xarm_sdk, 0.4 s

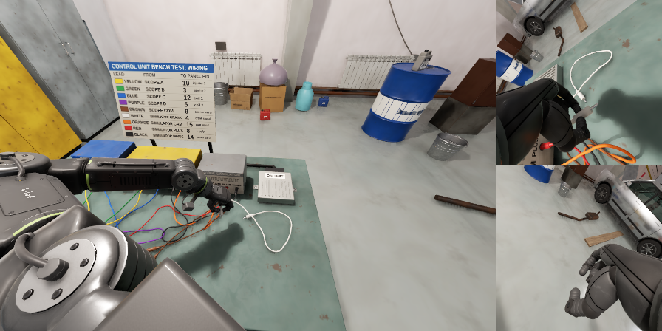R 378 -489 188, 3 5 -100, 86 -50 0, 14, tips 14 21 90, 14 58 91, 6 37 62, -8 34 55, -18 33 50. L 344 317 92, -8 4 -100, -74 67 8, 0, tips 14 -30 89, 16 -47 91, 5 -38 52, -8 -35 47, -18 -35 43. Base. Head 35 42. Camera 120 48 607, 61 43 -67, 57 -82 0
right.set_servo_cartesian([377.5, -488.9, 187.5, -179.9, -3.3, 59.8])
right.set_gripper_position(143)
right.move_thumb(13.8, 21.2, 90.3)
right.move_index(14.4, 57.8, 91.4)
right.move_middle(5.6, 36.9, 61.9)
right.move_ring(-8.2, 34.3, 55.2)
right.move_little(-18.1, 32.8, 49.6)
left.set_servo_cartesian([343.5, 316.8, 91.5, 175.1, -1.0, -132.0])
left.set_gripper_position(5)
left.move_thumb(14.4, -29.7, 89.4)
left.move_index(15.7, -47.2, 91.4)
left.move_middle(5.1, -38.3, 52.3)
left.move_ring(-8.0, -35.2, 47.1)
left.move_little(-18.3, -35.4, 42.8)
base.move(0.0, 0.0, 0.0)
head.move(35.0, 42.0)

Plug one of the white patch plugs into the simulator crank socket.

right.set_servo_cartesian([377.6, -488.9, 187.5, -179.8, -3.2, 59.8])
right.set_gripper_position(149)
right.move_thumb(14.5, 20.7, 90.1)
right.move_middle(5.6, 36.9, 62.0)
right.move_ring(-8.1, 34.3, 54.7)
right.move_little(-18.0, 32.8, 49.6)
left.set_servo_cartesian([334.0, 348.4, 90.7, 169.2, -8.1, -91.4])
left.set_gripper_position(0)
left.move_thumb(17.2, -49.4, 76.3)
left.move_index(20.2, -27.0, 75.6)
left.move_middle(5.2, -38.3, 52.2)
left.move_ring(-8.0, -35.3, 46.8)
left.move_little(-18.1, -35.4, 42.9)
head.move(34.9, 42.0)
